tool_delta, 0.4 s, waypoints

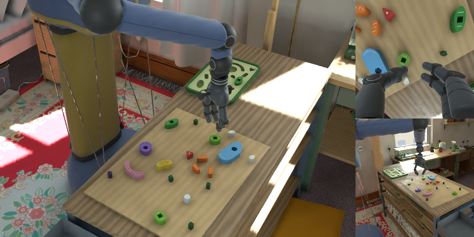R 155 1108 1353, 0 100 1, -36 -1 93, 33, tips 0 -29 177, 15 27 178, -15 27 178. Base. Camera 1185, 1 63 78, 100 -1 0

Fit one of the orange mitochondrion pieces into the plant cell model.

R600387507501500529499t500500500i500499500m500500500 B500500500
